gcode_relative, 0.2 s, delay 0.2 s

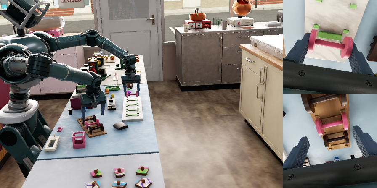R 373 -184 929, -14 35 -93, -93 -38 0, 82. L 565 177 900, 0 1 -100, -100 5 0, 67. Base. Camera 591 -1632 1508, 2 95 -32, 100 -3 -5

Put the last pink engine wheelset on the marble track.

T2 G91 G1 X-0.1 Y0.2 Z-0.4 A0.1 B-0.1 C0.3 S63.7
